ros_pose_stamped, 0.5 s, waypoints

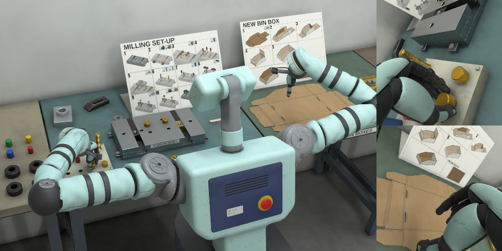R 420 -390 201, 1 0 -100, 81 -58 1, 29, tips 13 11 104, 13 68 105, 5 36 62. L 420 356 44, 0 0 -100, -87 50 0, 15, tips 13 -24 104, 20 -51 105, 5 -53 105. Base. Camera -820 530 1135, 74 -31 -60, -36 -93 4
right_pose: {position: {x: 0.4201, y: -0.3898, z: 0.2013}, orientation: {x: 0.890, y: 0.456, z: 0.002, w: 0.002}}
right_gripper: {position: 0.0290}
right_thumb: {thumb_x: 0.0126, thumb_y: 0.0105, thumb_z: 0.1043}
right_index: {index_x: 0.0132, index_y: 0.0679, index_z: 0.1053}
right_middle: {middle_x: 0.0053, middle_y: 0.0364, middle_z: 0.0620}
left_pose: {position: {x: 0.4199, y: 0.3564, z: 0.0441}, orientation: {x: 0.500, y: -0.866, z: 0.001, w: 0.001}}
left_gripper: {position: 0.0153}
left_thumb: {thumb_x: 0.0130, thumb_y: -0.0244, thumb_z: 0.1041}
left_index: {index_x: 0.0201, index_y: -0.0513, index_z: 0.1050}
left_middle: {middle_x: 0.0048, middle_y: -0.0532, middle_z: 0.1047}
base: {forward: 0.0000, left: 0.0000, turn_left: 0.000}

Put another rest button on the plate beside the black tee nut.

right_pose: {position: {x: 0.4200, y: -0.3898, z: 0.2014}, orientation: {x: 0.890, y: 0.456, z: 0.003, w: 0.002}}
right_gripper: {position: 0.0291}
right_thumb: {thumb_x: 0.0127, thumb_y: 0.0110, thumb_z: 0.1043}
right_index: {index_x: 0.0132, index_y: 0.0681, index_z: 0.1054}
right_middle: {middle_x: 0.0053, middle_y: 0.0366, middle_z: 0.0618}
left_pose: {position: {x: 0.4424, y: 0.3041, z: 0.1068}, orientation: {x: 0.468, y: -0.884, z: -0.001, w: 0.000}}
left_gripper: {position: 0.0002}
left_thumb: {thumb_x: 0.0131, thumb_y: -0.0355, thumb_z: 0.1011}
left_index: {index_x: 0.0189, index_y: -0.0455, index_z: 0.1032}
left_middle: {middle_x: 0.0047, middle_y: -0.0472, middle_z: 0.1027}
base: {forward: 0.0001, left: 0.0000, turn_left: 0.000}
